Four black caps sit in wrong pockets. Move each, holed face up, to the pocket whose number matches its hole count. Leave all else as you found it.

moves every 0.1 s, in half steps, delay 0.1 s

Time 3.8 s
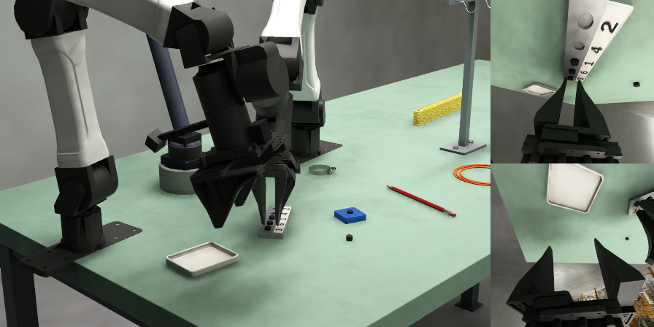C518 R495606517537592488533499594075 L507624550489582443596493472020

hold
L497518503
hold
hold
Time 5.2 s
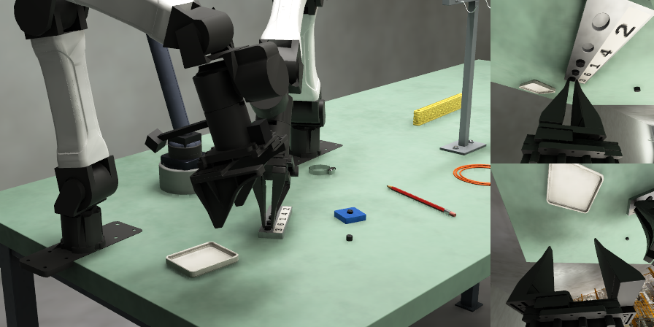C518 R495606517537592488533499594075 L506625550489582443598498479011

hold
hold
hold
L499512507506498500497
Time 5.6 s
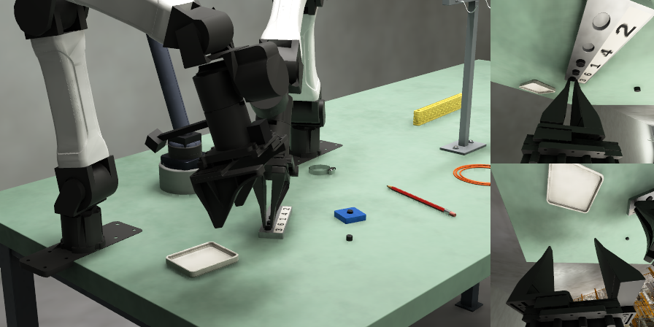C518 R495606517537592488533499594075 L506625550489581443598498479009

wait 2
L500484500496500501500
L500460497490500501500
L500450494487500501500
L500446500487502501500
L502452524493506499500
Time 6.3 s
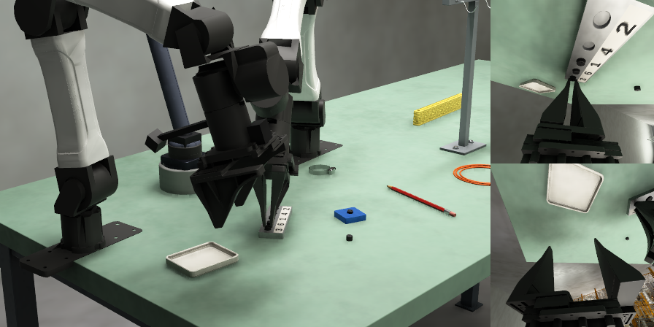C518 R495606517537592488533499594075 L506622549489580441598498479009

L506468557500512494500
L510486586507514490500
L513502609514516489500
L512510610517516489500
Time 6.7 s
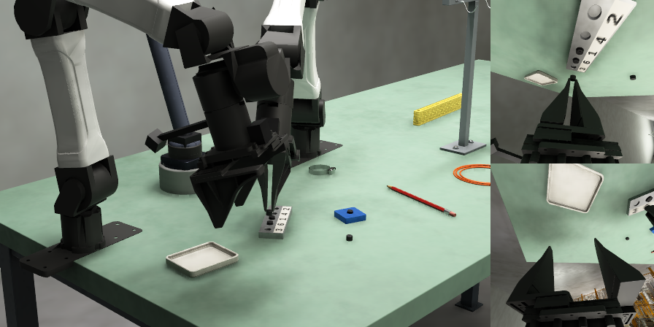C518 R495606517537592488533499594075 L507618553488579439597496477009

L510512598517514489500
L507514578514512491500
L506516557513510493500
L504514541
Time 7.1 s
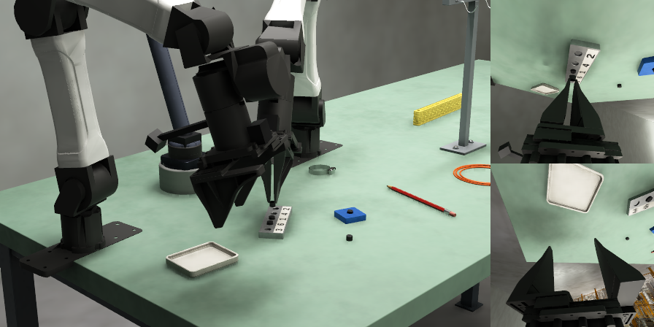C518 R495606517537592488533499594075 L508620565489583446596494472009

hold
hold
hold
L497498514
